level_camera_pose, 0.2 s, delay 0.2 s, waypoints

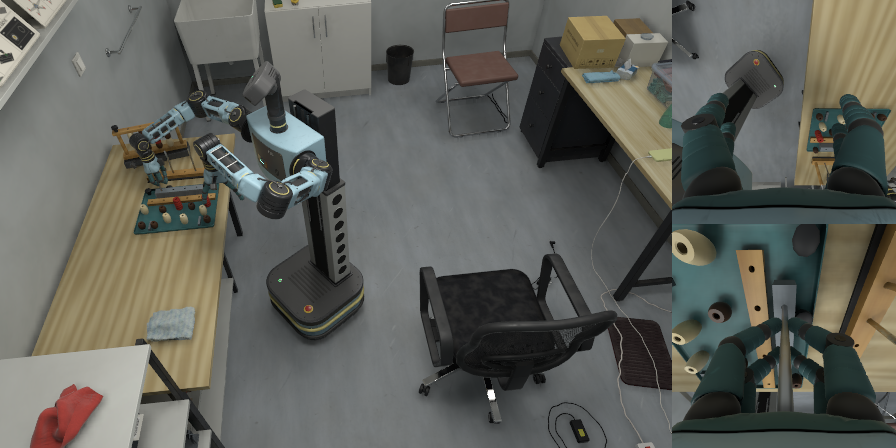R -868 1387 1575, 8 100 0, -9 0 100, 3, tips 19 -9 131, 19 11 132, -19 7 131, -19 -5 131. L -465 1136 1203, 0 100 0, -100 0 -8, 112, tips 19 66 131, 19 -66 131, -19 -66 131, -19 66 131. Base. Camera 2262, -4 74 68, 100 5 0
R283847644508600500491500600003t500500500i500500500m500500500r500500500 L384784551500600500400500492112t500500500i500500500m500500500r500500500 B500500500

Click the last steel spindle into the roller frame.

R287831652508600499500501600000t500508497i500489496m500492496r500509496 L384784551500600501400500492112
